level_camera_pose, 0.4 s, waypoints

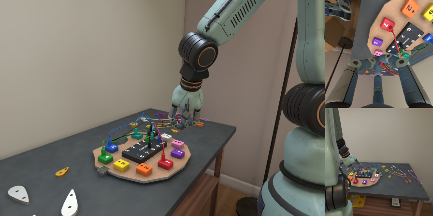R 71 217 583, -6 91 40, -78 -29 55, 2, tips 0 -6 143, 10 2 144, -10 2 144. Base. Camera 1143, 1 27 96, 100 -3 0
R518554396494591540422471555002t500500500i500500500m500500500 B500500500

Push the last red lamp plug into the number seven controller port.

R497556397482585549451449571021t500513492i467491474m533490474
